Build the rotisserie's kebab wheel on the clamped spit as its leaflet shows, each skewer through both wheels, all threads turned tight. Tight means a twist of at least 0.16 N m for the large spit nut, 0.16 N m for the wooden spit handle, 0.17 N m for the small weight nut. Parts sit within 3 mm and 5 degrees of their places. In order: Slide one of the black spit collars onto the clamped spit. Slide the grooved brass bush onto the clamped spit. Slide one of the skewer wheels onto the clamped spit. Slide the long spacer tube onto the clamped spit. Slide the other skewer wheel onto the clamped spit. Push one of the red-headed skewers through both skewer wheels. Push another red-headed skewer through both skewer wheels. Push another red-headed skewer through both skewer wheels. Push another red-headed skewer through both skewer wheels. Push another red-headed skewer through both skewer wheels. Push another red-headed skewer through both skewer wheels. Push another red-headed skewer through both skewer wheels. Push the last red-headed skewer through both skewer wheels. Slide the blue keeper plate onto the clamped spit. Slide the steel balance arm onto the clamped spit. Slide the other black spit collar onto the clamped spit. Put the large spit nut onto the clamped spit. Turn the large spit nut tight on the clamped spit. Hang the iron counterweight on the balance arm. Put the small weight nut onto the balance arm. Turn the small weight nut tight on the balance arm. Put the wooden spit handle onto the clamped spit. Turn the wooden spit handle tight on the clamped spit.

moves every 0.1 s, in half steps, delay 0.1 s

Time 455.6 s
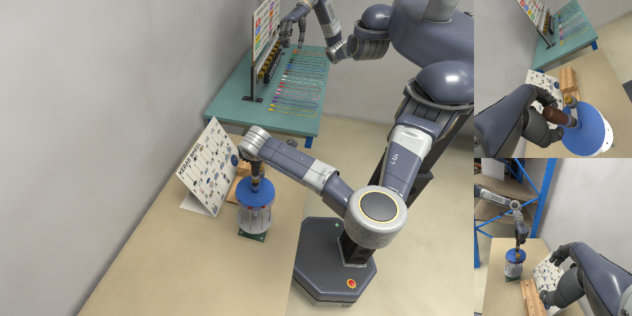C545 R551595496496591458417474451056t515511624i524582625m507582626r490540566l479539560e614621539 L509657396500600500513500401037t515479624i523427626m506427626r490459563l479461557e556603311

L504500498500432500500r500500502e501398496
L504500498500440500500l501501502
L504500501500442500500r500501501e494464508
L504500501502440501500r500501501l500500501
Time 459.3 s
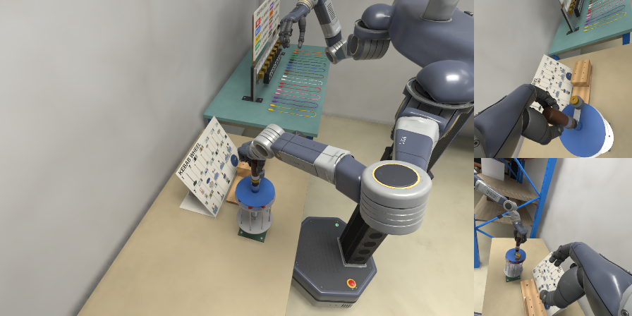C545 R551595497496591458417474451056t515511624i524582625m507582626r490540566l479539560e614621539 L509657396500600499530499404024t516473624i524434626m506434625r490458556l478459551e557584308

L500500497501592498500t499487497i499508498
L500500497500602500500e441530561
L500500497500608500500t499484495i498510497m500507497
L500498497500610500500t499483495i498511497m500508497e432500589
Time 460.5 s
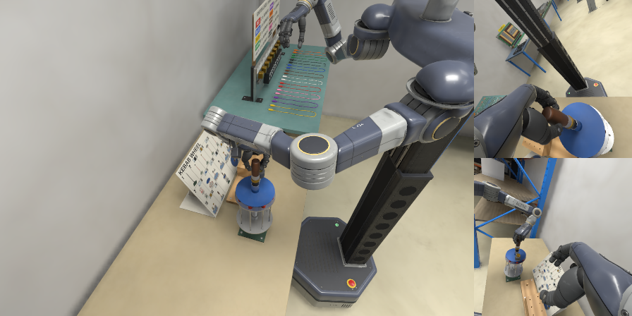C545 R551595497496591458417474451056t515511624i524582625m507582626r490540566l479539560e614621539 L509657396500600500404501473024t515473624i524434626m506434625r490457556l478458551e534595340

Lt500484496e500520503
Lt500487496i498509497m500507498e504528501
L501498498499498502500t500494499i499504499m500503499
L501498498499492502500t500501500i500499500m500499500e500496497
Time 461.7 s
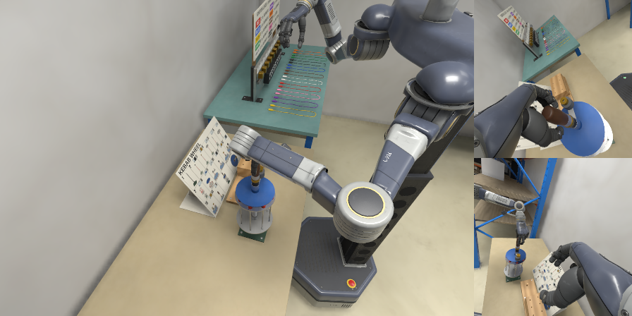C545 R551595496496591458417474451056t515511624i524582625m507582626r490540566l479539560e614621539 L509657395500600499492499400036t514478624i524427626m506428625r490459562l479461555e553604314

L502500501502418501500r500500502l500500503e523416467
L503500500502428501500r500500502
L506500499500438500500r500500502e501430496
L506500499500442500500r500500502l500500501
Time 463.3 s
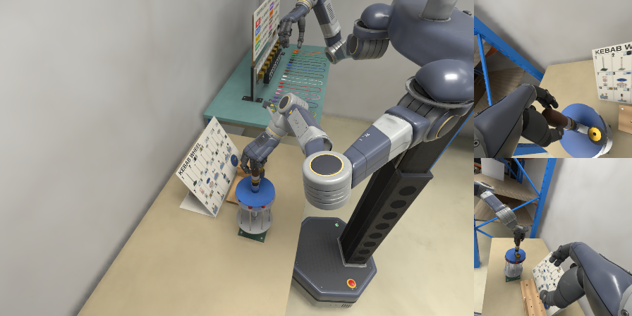C545 R551596497497591458417474451056t515511624i524582625m507582626r490540566l479539560e614621539 L509657396500600500591500542036t514478624i524427626m506428625r490460566l478461559e540598329

hold
L501500498t501498500i499503500m500502500
Lt501495500i499506500m500505500
Li500506500
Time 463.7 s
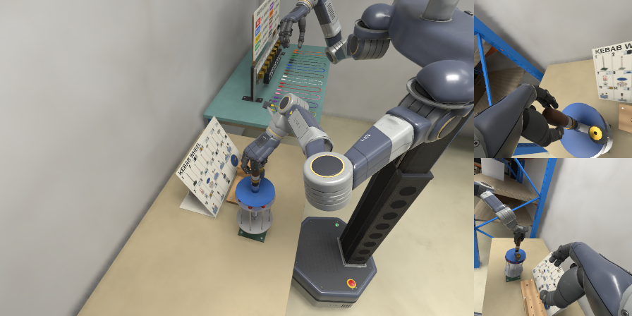C545 R551595497496591458417474451056t515511624i524582625m507582626r490540566l479539560e614621539 L509657396500600500591500542032t515477624i524430626m506430625r490460566l478461559e540598329

Lt500495500i500505500m500505500
Lt500494499i500503499m500502499
Lt502479494i499509497m500508496r500500497l501500498
Lt503468487i498515494m500514493
L500500497500532500500t503471489i498514495m500512495r500500497l501499497
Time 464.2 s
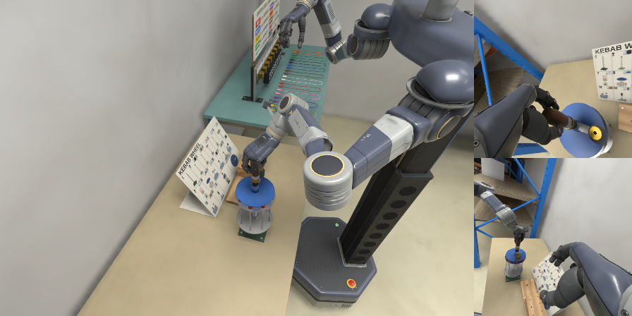C545 R551595497496591458417474451056t515511624i524582625m507582626r490540566l479539560e614621539 L509657396500600500591500542025t515474624i524434625m506433625r490460565l478461559e540598329

L500500497500578500500t503471489i498515495m500513495r500500497e545472428
L501498496502602501500t503470489r500500497l500500498e563458415
L501498496502608501500t503471490i498514496r500500497l500500498
Re500500500 L502500497500596500500t502474491i497513496m499511496r500500497l500500498e557456441
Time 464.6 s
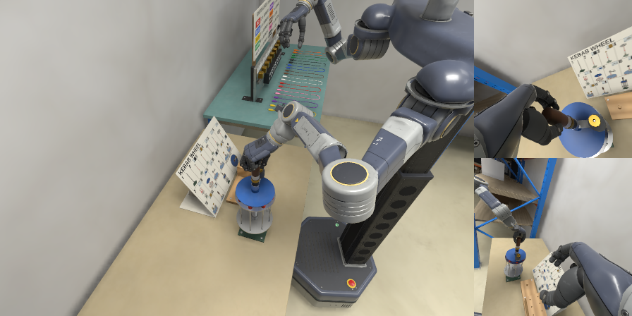C545 R551595497496591458417474451056t515511624i524582625m507582626r490540566l479539560e614621539 L509657396501600500600499495023t515473624i525435625m506434624r490460561l479460556e548593317

L502500497502578501500t502477493i497512497m499510497l500499498e536438467
L502500497502568501500t501480494i498511497m500509497r500499497l500499498
L501500496502564501500t501482495i498510498m500508498l500499498
L500500497501558498500t500484495m500507498l500499498
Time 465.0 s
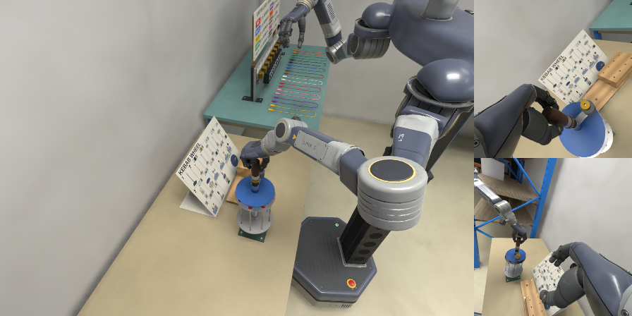C545 R551595497496591458417474451056t515511624i524582625m507582626r490540566l479539560e614621539 L509657396500600499578499437024t516473624i524434625m506434625r490459558l479459553e556581309

L500500497500554500500t500484496i498509498r499499499
L500500497502554501500t499485496m500506498e505538491
L500500497503560500500r499498499
L500500497500572500500
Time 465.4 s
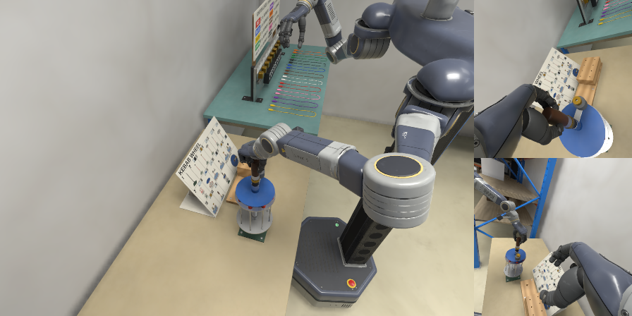C545 R551596497496591458417474451056t515511624i524582625m507582626r490540566l479539560e614621539 L509657396500600499540499408024t517473624i523434626m506434625r490458556l478458551e557586308

L500500497500580500500t498485496e473560524
L500500497500592500500t498484495i499509497
L500500497500602500500e445534559
L500500497501608498500t499483495i499510497m500507498e432510579
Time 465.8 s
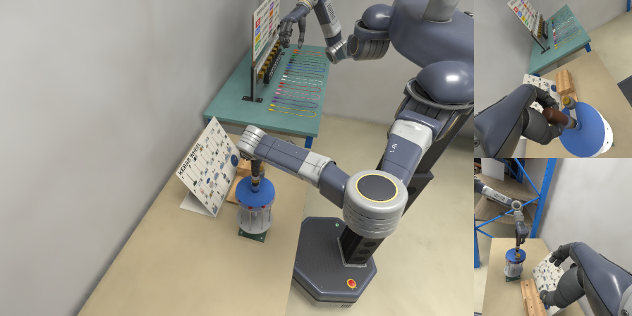C545 R551595497496591458417474451056t515511624i524582625m507582626r490540566l479539560e614621539 L509657396500600499487499401024t516473624i524433626m506434625r489457556l478458551e552595313

L500500497501610498500t499481494i499511497m500509497
L500500497500610500500t500478493i498513496m500510496e440496595
L501500498499608502500t500479493
L501498498500576500500e465486569
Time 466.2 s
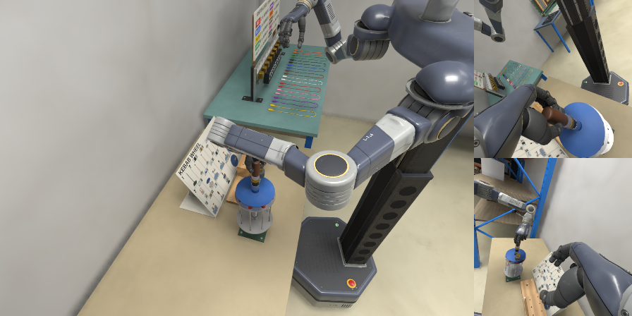C545 R551595497496591458417474451056t515511624i524582625m507582626r490540566l479539560e614621539 L509657396500600500419500442024t515472624i524434625m506433625r489457556l478458551e539596331

L501498498498532499500
Lt500478493m500511496
hold
hold
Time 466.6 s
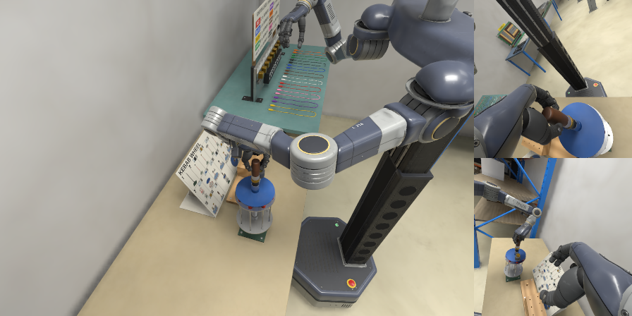C545 R551595497496591458417474451056t515511624i524582625m507582626r490540566l479539560e614621539 L509657396500600500404500473024t515472624i524434625m506433625r489457556l478458551e534594339

Lt500479494m500510497e500510503
Le500520503
Lt500481494i498512497e503530502
Lt500489497i499507498m500505498
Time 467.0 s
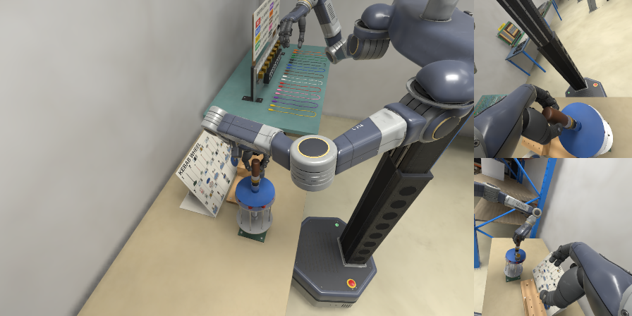C545 R551595497496591458417474451056t515511624i524582625m507582626r490540566l479539560e614621539 L509657396500600500404500472024t515472624i524434625m506433625r489457556l478458551e535597339

L501498498502496501500t500499500i500501500m500501500
L501498498502476501500t500501500i500499500m500499500e508500481
L501500498500438500500t500503500i500498500m500498500
L502500497500408500500t500503500i500497500m500497500
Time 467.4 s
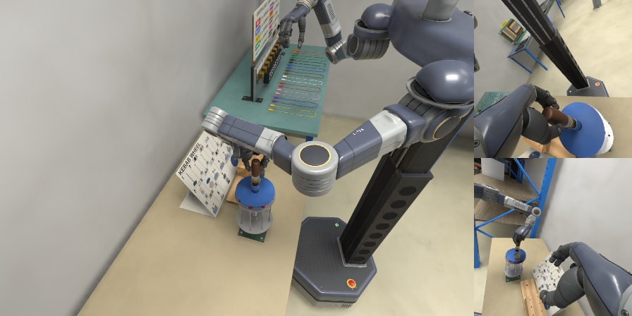C545 R551596497497591458417474451056t515511624i524582625m507582626r490540566l479539560e614621539 L509657396500600500406500465027t515474625i524432626m506432626r489457556l478458551e536599337

L504500495500396500500t500505500i500496500m500496500r500501502l500501501
L504498495500392500500i499497500r500502504l500502504e567522416
L502498497502392501500t500502500r501503505l501503504e567506423
L503500500502396501500r500501506l501501505
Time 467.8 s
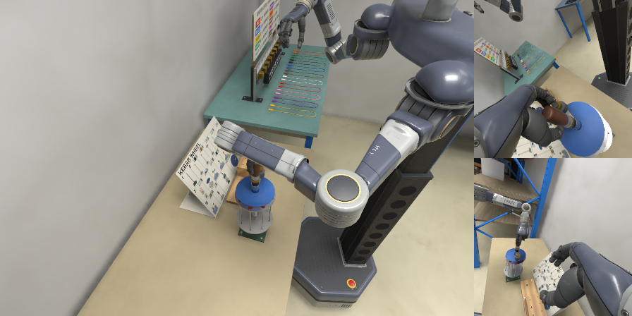C545 R551595496497591458417474451056t515511624i524582625m507582626r490540566l479539560e614621539 L508657395500600499465499406036t515479624i524428626m506428625r490459559l478460553e551604316

L504498501502404501500
L504498501502412501500m501500500r500500504l500499503e540468460
L503500500500422500500r500500502l500500502
L503500500500430500500r500500502e507444485
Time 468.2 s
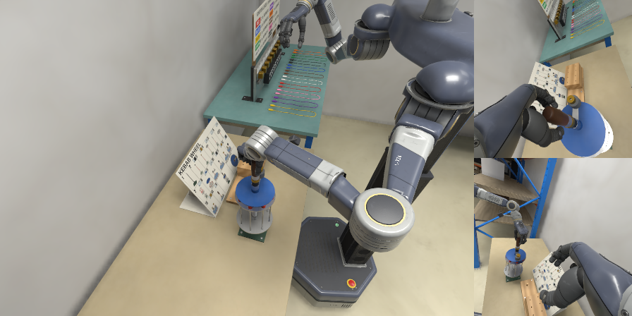C545 R551595496496591458417474451056t515511624i524582625m507582626r490540566l479539560e614621539 L509657396500600499534499406036t515479624i523427626m506428625r490460564l478460558e560598307

L504500498500434500500r500500501l501500501
L506500499500434500500l501500501
L504500501502432501500
L502498501502430501500
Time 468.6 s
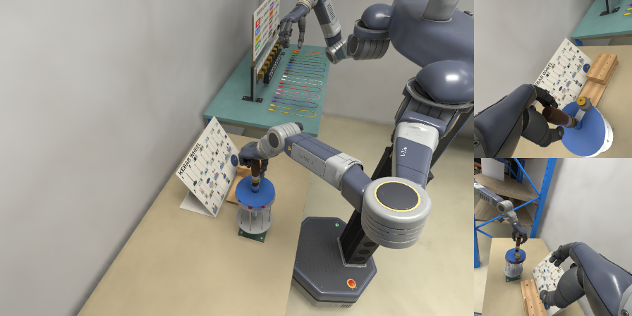C545 R551595496497591458417474451056t515511624i524582625m507582626r490540566l479539560e614621539 L509658395501600499571499430036t515479624i523427626m507428625r490460566l479461559e559593307

L500498500500420500500
L500498500500404500500e444540558
L500498500500394500500
L500498500499392502500e428534596
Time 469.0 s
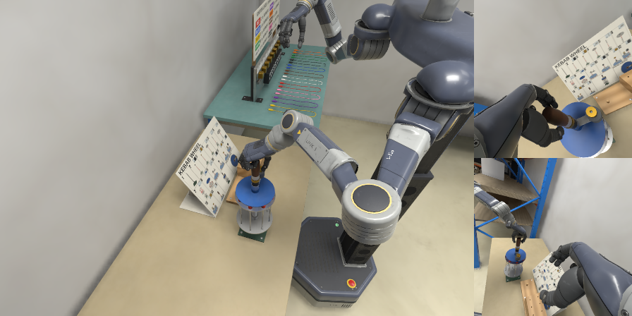C545 R551595496496591458417474451056t515511624i524582625m507582626r490540566l479539560e614621539 L509657396501600500599499484036t515479624i523427626m507428625r490460566l479461559e552601314

L503500500497416500500
L504500498497458500500
hold
hold
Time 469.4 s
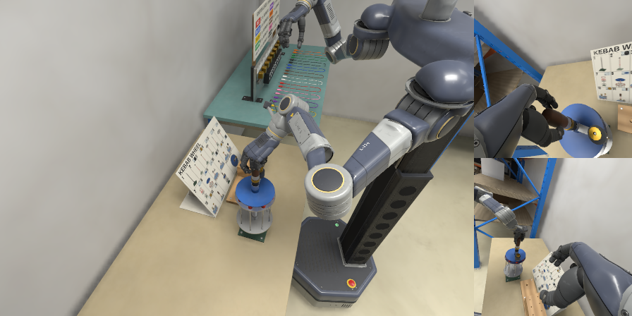C545 R551596497497591458417474451056t515511624i524582625m507582626r490540566l479539560e614621539 L509657396499600500591500542036t515479624i523427626m507428625r490460566l479461559e542607329

hold
hold
Lt500496500i500505500m500505500
Lt500495500i500506500
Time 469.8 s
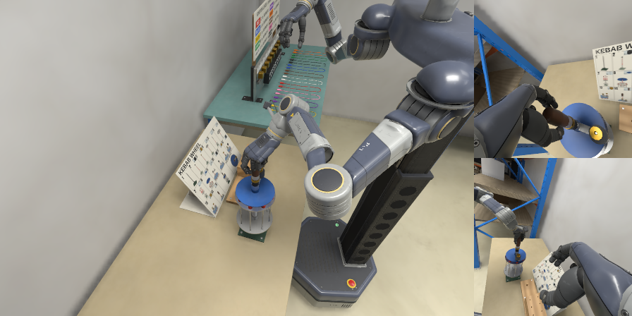C545 R551595496496591458417474451056t515511624i524582625m507582626r490540566l479539560e614621539 L509657396500600500591500542036t515479624i523427626m507428625r490460566l479461559e542607329

Lt500495500i500506500m500505500
Lt500499500i500501500m500501500
Lt501489497i500505498m499505498r500500499l500500499
Lt502476492i499511496m499511495r500500497l500500497
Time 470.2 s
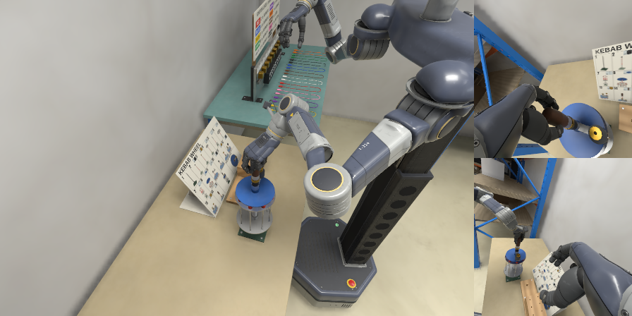C545 R551595497496591458417474451056t515511624i524582625m507582626r490540566l479539560e614621539 L509657396500600500591500542028t515476625i523433626m507432626r490460566l479461559e542607329

L501500498500508500500t504467487i498516494m499515493
L501500498500546500500r500500497l501500497
L500498497501586498500t504467487i498517495m500515494r500500497l501499498e551468420
L501498496501604498500l501499498
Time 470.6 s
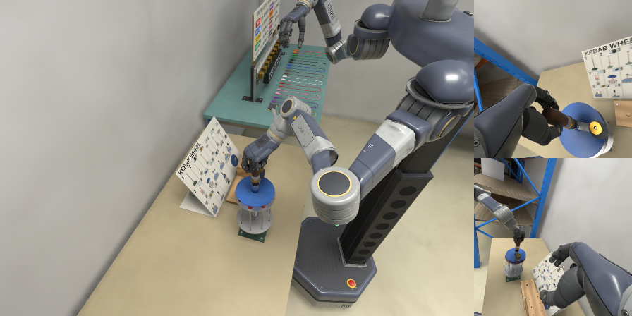C545 R551595497496591458417474451056t515511624i524582625m507582626r490540566l479539560e614621539 L509657396501600500598500519023t515473624i524434625m506434624r490460562l479461556e544606325

L502500497502606501500t503469488i498516495m500514495r500500497l500500498e567456423
L501500498502594501500t502473491i497513496m499511496l500500498
L501500498502580501500t501478493i497511497m499509497r500499497l500500498e529440470
L502500497502572501500t500484495i498508498m500507498l500499498
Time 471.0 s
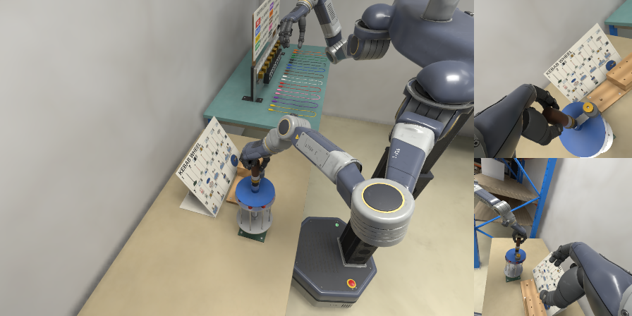C545 R551595496496591458417474451056t515511624i524582625m507582626r490540566l479539560e614621539 L509657396501600499586499448024t515473624i524434625m506435624r490460559l479460553e556596309

L502500497500568500500t500486496i499507498m501505498r500499498
L500500497500566500500t500487497i499508498r500499498l500499499
L500500497503564500500t500486496i499509498m500506498l500499499
L501500496503568500500t500480494i499511497m500508497r499499499e490532510
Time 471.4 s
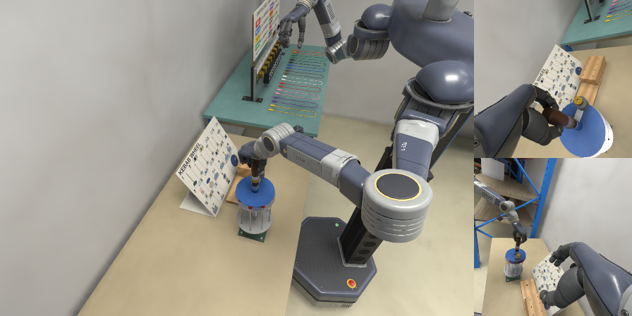C545 R551595497496591458417474451056t515511624i524582625m507582626r490540566l479539560e614621539 L509657396500600499550499413025t516474624i524434625m506434624r490458557l478459552e559588307

L501500496500576500500t500477493i498512497m500510497r499499499
L501500498500584500500t501476492i498514496m500511496
L501500498500594500500t501477492e454538548
L501500498500604500500t500478493i498513496m499510496r500499500e435514568
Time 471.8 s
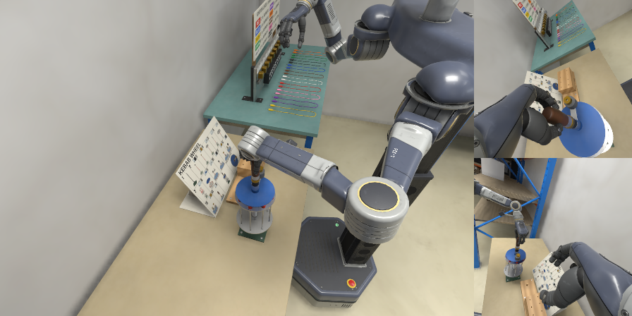C545 R551595497496591458417474451056t515511624i524582625m507582626r490540566l479539560e613621539 L509657396500600499493499400024t515472624i524433625m507434625r490458556l478458551e555597311

L501500498500610500500t500479493
L502500497500610500500t499480494i498513496m500509497e435496588
L502500497500610500500t496481494
L502500497498606499500t493481494e447480596
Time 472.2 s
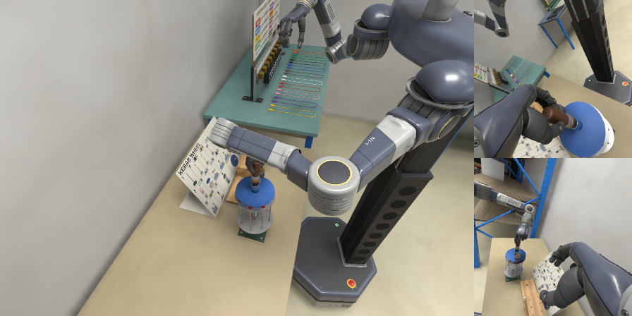C545 R551595497496591458417474451056t515511624i524582625m507582626r490540566l479539560e614621539 L509657396499600501423500437023t521471624i524433626m506434624r490457556l478458551e542599326

L502498497498568499500t490482494
L500498500500526500500
Lt489483494i498509497
Lt488484494
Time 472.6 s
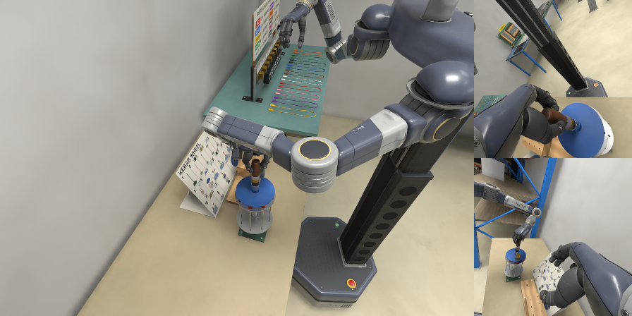C545 R551595496496591458417474451056t515511624i524582625m507582626r490540566l479539560e614621539 L509657395500600501404501473022t521471624i524436625m506433625r490457556l478458551e535597339

L500500500500500500500i499508498
L502500501
Lt489484495
hold
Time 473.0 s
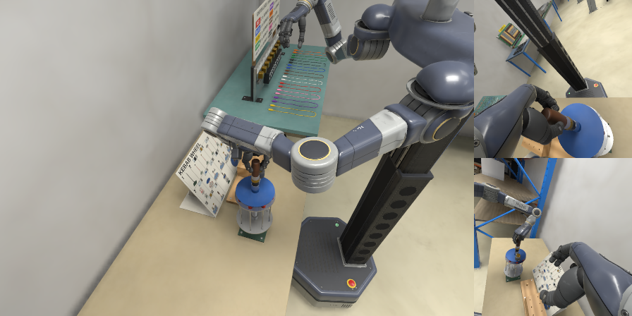C545 R551595496496591458417474451056t515511624i524582625m507582626r490540566l479539560e614621539 L509657395501600500404501473022t519471624i524436625m506433625r490457556l478458551e535597339

Lt494486496i499507498m500510497
Lt496493498i499503499m500504499
Lt501500500i500499500m500499500
Lt500501500i500498500m500498500
Lt500503500i500497500m500497500
Lt499504500i500497500m500497500
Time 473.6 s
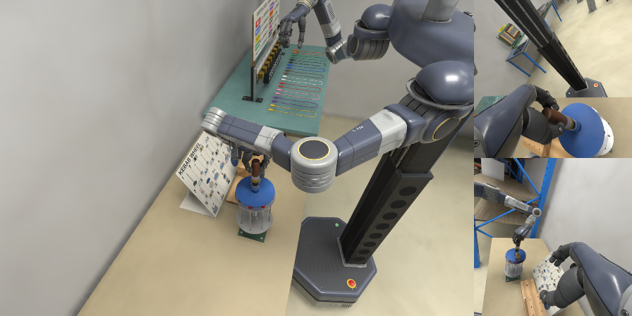C545 R551595497496591458417474451056t515511624i524582625m507582626r490540566l479539560e614621539 L509657395501600501404501473027t519473624i524433625m506430626r490457556l478458551e535597339

Lt498505500i500495500m500496500r500501502l500501501
Lt497504500i500494500m500498500r500500504l500501503
Li500496500r500501504l500501503
L502498497t498501500i500499500r500503505l501502506
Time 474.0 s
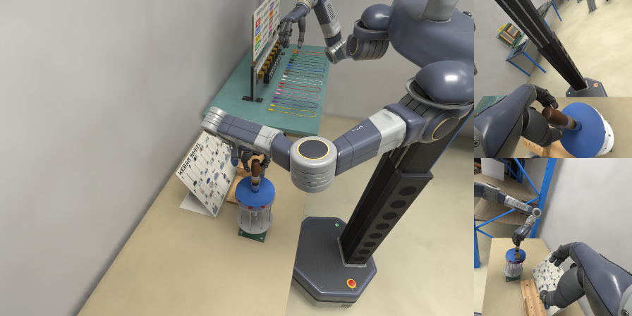C545 R551595497496591458417474451056t515511624i524582625m507582626r490540566l479539560e614621539 L509657396501600501404501473036t517478624i524427625m506427626r490457559l478459553e535597339

Lr500503504l501501503
L501498498499474502500r500502504l500500503
L500500500499436502500r500500502l500500502e523510452
L501500498500416500500r500500502
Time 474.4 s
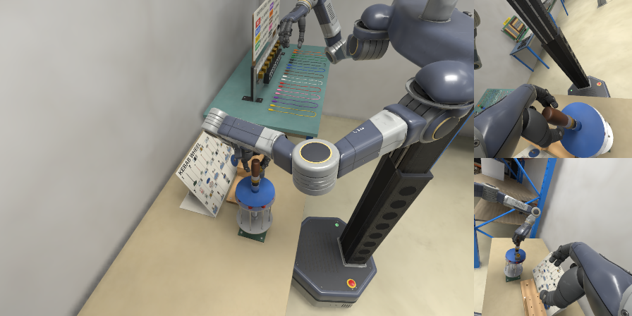C545 R551596497497591458417474451056t515511624i524582625m507582626r490540566l479539560e614621539 L509657396500600500409500459037t515479624i524427625m506427626r490461564l478460557e535597337

L502498497502412501500e545512428
L502498497502412501500r500499501l501500501
L504500498500412500500r500499501e551500433
L503500500500412500500
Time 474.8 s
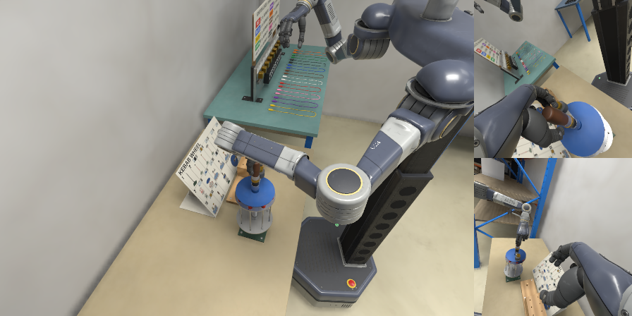C545 R551595496496591458417474451056t515511624i524582625m507582626r490540566l479539560e614621539 L509657396500600499454499411037t515479624i524427625m506427626r490460565l479461559e545600322

L501498498502414501500e553486443
L503496500502438501500
L504498498502474501500
L503500500
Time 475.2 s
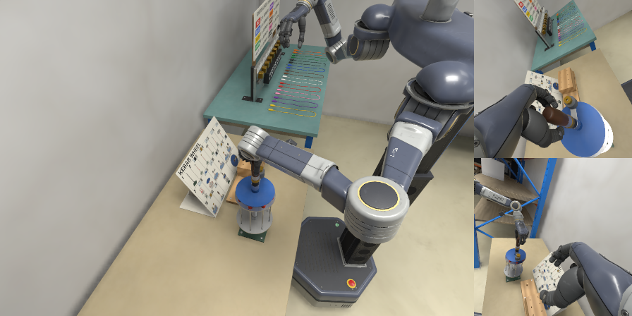C545 R551595496496591458417474451056t515511624i524582625m507582626r490540566l479539560e614621539 L509657396500600499504499400037t515479624i524427625m506427626r490460566l479461559e555597311

hold
Lt500499500i500501500m500502499
Lt500491500i500509500m500506499
L501498498t500490500i500510500m500505500
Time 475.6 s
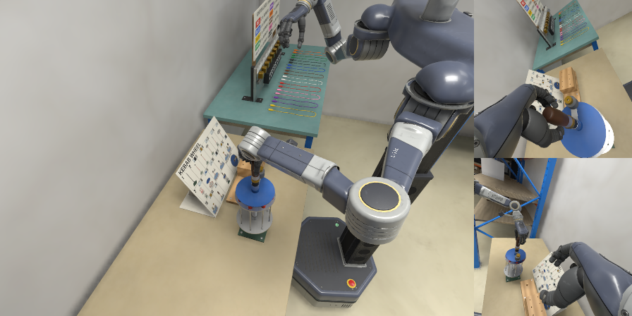C545 R551596497497591458417474451056t515511624i524582625m507582626r490540566l479539560e614621539 L509657396500600500505500400036t516478624i524428625m506428625r490460566l479461559e555597310

Lt499496500i500505500m500504500
L501500498t499502500i499499500m500504501
L501500498500522500500t500497499i499503499m500501500
L501500498500550500500t501481495i498511497m500507497r500500498l500500499e472516529
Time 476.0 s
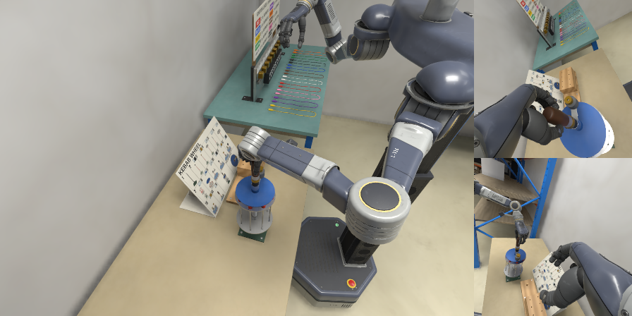C545 R551595496496591458417474451056t515511624i524582625m507582626r490540566l479539560e614621539 L509657396500600500502500400028t515475625i524432626m506433626r490460566l479461559e555597310

L501500498500566500500t503469489i498518495m500513494r500500497l500500497
L503500500500572500500t502471490e456506549
L503500500500572500500t501470489i497520494m500512495r500500497l501500497
L506498499498572499500t498467486i497522492m500513494r500500497e451492561
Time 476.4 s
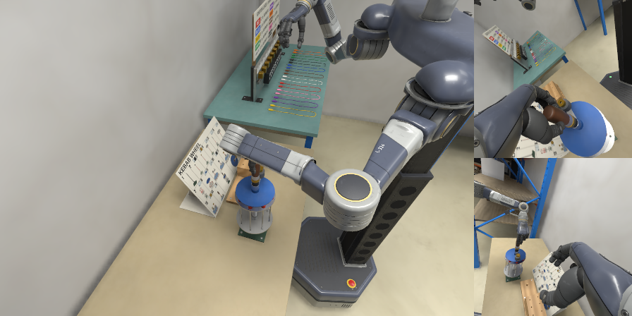C545 R551596497497591458417474451056t515511624i524582625m507582626r490540566l479539560e614621539 L508657396500600500455500411022t521471624i524431626m506436624r490460563l479461557e548600318

L508498499498572499500t494465484i497525491m500513494l501499498
L509498495500572500500t489468486i498524492m500510495r500500497l500500498
L511498493500552500500t487470487i498521493m500507496l500500498
L510498490497524500500t484473489i498519494m501503498r500499497l500500498
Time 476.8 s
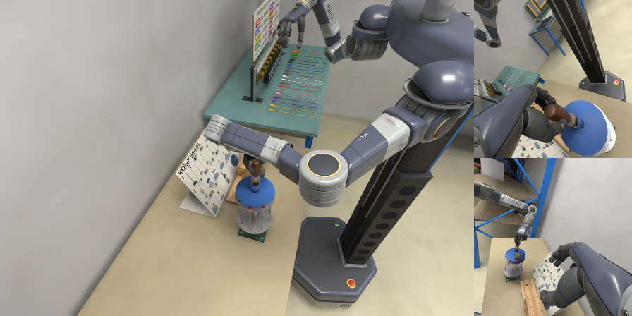C545 R550596497497591458417474451056t515511624i524582625m507582626r490540566l479539560e614621539 L507658397500600501417500444019t527470623i524431626m505441623r490460560l479460554e539599331

Lt482476491i499518495m501500499l500499498
Lt493480492i499517495m501499500r500499498
L504498495500500500500t507493498i499514496r500499498l500499499
Lt513493499i498515496m500504499l500499499
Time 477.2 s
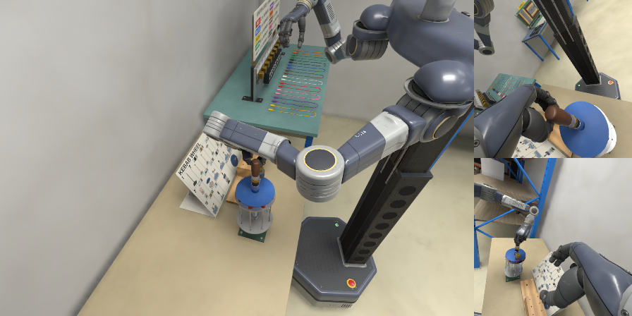C545 R551596497496591458417474451056t515511624i524582625m507582626r490540566l479539560e614621539 L508657398500600501414500449004t504457618i524435625m506441623r490459557l478459552e537599334

Lr499499499
Lr499498499
Lt511491498i498514496m500503500
Lt511494499i498513496m500501500r500499501
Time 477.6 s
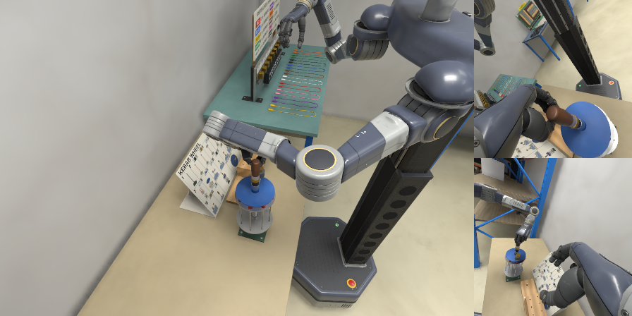C545 R551596497497591458417474451056t515511624i524582625m507582626r490540566l479539560e614621539 L508657399500600501414501449002t506457619i524435626m506444622r490457556l478458551e537599334

Lt509505503i499504499m500493502r500501504l501502502
Lt507517504i499495499m500485502r500502507l500501504
Lt506521504i500492499m500484502r500502508l500502505
Lt509521504i499491500m500489502
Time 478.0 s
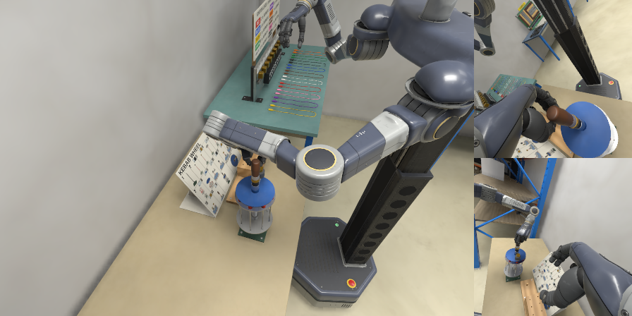C545 R551596497496591458417474451056t515511624i524582625m507582626r490540566l479539560e613621539 L508657398500600501414501449025t509471623i524431625m506431624r490459562l478460555e537599334

Lt509514501r500501503l500500502
Lt504504500i500498500r500500502l501500502
Lt501499500i500501500r500500501
L504498498499480502500t498497500l501500502
